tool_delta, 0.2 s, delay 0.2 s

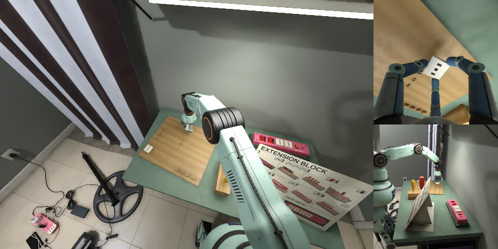R 14 735 540, 0 100 1, 97 0 -26, 47, tips 0 -27 146, 30 16 146, -30 16 146. Base. Camera 803, 0 79 61, 100 0 0

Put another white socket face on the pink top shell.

R509608476500500501485t500506498i488495496m512494496 B500500500
